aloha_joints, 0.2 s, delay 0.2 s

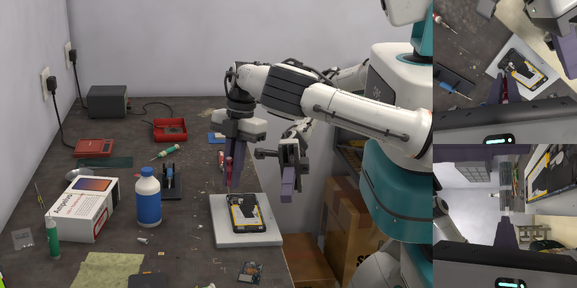R joints 31 65 -74 126 -7 22 -29, 311 -11 86, 15 99 -5, -16 -3 -99, 0. L joints 104 -12 -105 72 102 -84 135, 435 -100 72, 9 12 -99, -81 58 -1, 11. Torso joints 275. Base. Camera 432 973 646, 3 -91 -41, -100 -4 1
[1.809, -0.215, -1.832, 1.248, 1.784, -1.459, 2.364, 0.09, 0.548, 1.137, -1.294, 2.201, -0.126, 0.377, -0.501, 0.00, 0.275, 0.000, 0.000, 0.000]

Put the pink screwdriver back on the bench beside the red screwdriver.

[1.796, -0.093, -1.799, 1.437, 1.685, -1.350, 1.507, 0.00, 0.548, 1.137, -1.293, 2.200, -0.125, 0.378, -0.501, 0.00, 0.275, 0.000, 0.000, 0.000]
